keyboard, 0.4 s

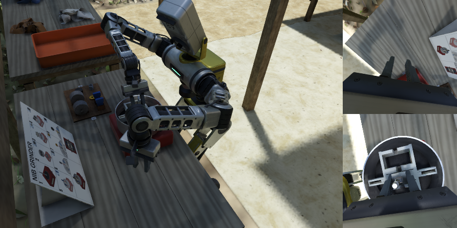R -118 815 919, 19 91 -38, -89 0 -45, 32. L -72 710 525, 0 100 0, -92 0 40, 30. Base. Camera 990, 2 68 74, 100 -3 0

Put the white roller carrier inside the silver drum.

R> f1 s1 z22
